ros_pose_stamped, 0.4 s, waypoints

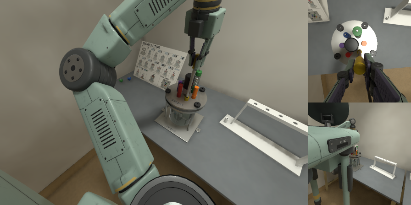R 645 38 1170, 15 -6 -99, -39 -92 0, 18. Base. Head 22 45. Camera 232 30 1351, 66 26 -70, 37 -93 0
pose: {position: {x: 0.6453, y: 0.0377, z: 1.1696}, orientation: {x: 0.977, y: -0.196, z: 0.078, w: 0.016}}
gripper: {position: 0.0176}
base: {forward: 0.0000, left: 0.0000, turn_left: 0.000}
head: {pan: 0.378, tilt: 0.778}

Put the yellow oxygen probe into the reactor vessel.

pose: {position: {x: 0.6458, y: 0.0375, z: 1.0819}, orientation: {x: 0.978, y: -0.196, z: 0.075, w: 0.016}}
gripper: {position: 0.0004}
